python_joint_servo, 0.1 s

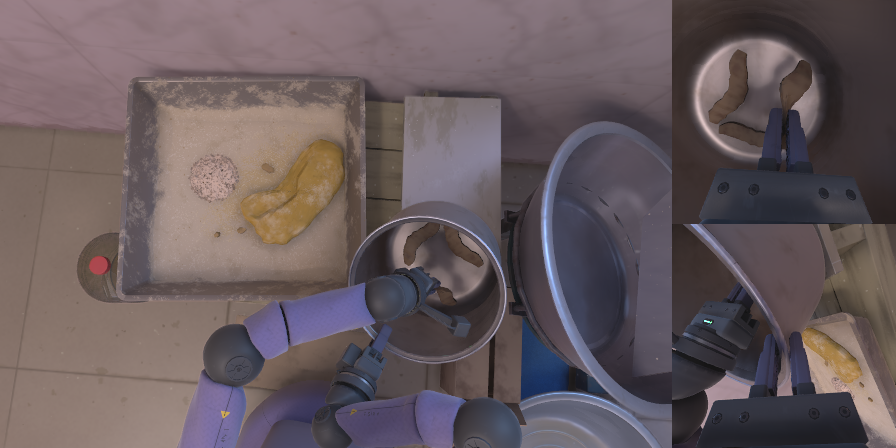R joints 144 12 -114 138 66 -102 58, 405 -61 238, 78 -30 -55, -49 26 -83, 11. L joints 131 1 -113 73 -65 41 -52, 502 -133 209, 23 -51 -83, -84 33 -44, 4. Torso joints 17. Camera 445 20 1128, 14 3 -99, 20 -98 0
right.servo_j([2.520, 0.205, -1.993, 2.404, 1.148, -1.773, 1.018])
right.gripper.move(0.011)
left.servo_j([2.281, 0.024, -1.969, 1.276, -1.127, 0.722, -0.909])
left.gripper.move(0.004)
torso.move(0.017)

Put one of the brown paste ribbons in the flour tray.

right.servo_j([2.520, 0.196, -1.997, 2.406, 1.142, -1.783, 1.027])
right.gripper.move(0.007)
left.servo_j([2.337, 0.059, -1.954, 1.343, -1.121, 0.739, -0.873])
left.gripper.move(0.007)
